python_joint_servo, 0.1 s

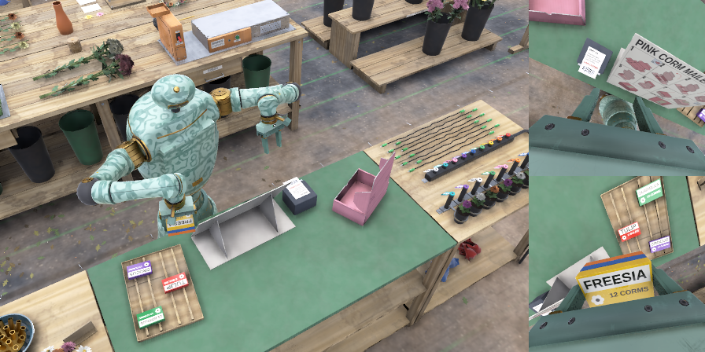R joints 135 53 -106 99 -111 125 -147, 469 -295 338, -1 0 -100, -53 -85 1, 94. L joints 105 53 -61 122 151 -136 121, 424 215 342, 24 -9 -97, -3 -100 8, 60. Torso joints 293. Base. Camera 1375 -763 1632, -49 48 -73, 70 71 -1
right.servo_j([2.353, 0.928, -1.849, 1.731, -1.933, 2.175, -2.561])
right.gripper.move(0.094)
left.servo_j([1.841, 0.917, -1.072, 2.130, 2.631, -2.368, 2.107])
left.gripper.move(0.060)
torso.move(0.293)
base.move(0.000, 0.000, 0.000)

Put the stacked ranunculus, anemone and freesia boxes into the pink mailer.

right.servo_j([2.292, 0.794, -1.782, 1.693, -1.892, 2.132, -2.434])
right.gripper.move(0.091)
left.servo_j([1.840, 0.918, -1.070, 2.130, 2.630, -2.367, 2.106])
